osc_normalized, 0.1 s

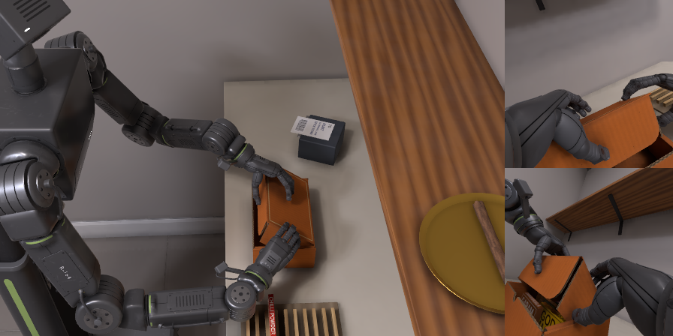R 554 -65 114, 23 84 -49, 59 28 76, 52, tips 13 9 104, 18 75 106, 3 73 105, -10 69 102, -23 70 91. L 544 35 141, 21 -42 -88, -98 -2 -22, 62, tips 13 0 104, 18 -75 105, 4 -75 105, -11 -74 102, -23 -74 91. Base. Camera 499 -944 1230, -1 71 -71, 100 0 -1

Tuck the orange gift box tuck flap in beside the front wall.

[0.000, 0.000, 0.000, 0.000, 0.000, 0.000, -0.40, 0.000, 0.000, 0.000, 0.000, 0.000, 0.000, 0.000, 0.000, 0.000, 0.000, 0.000, 0.000, 0.000, 0.000, 0.000, 0.000, 0.000, 0.000, 0.000, 0.000, 0.000, -0.15, 0.000, 0.000, 0.000, 0.000, 0.000, 0.000, 0.000, 0.000, 0.000, 0.000, 0.000, 0.000, 0.000, 0.000, 0.000, 0.000, 0.000, 0.000]
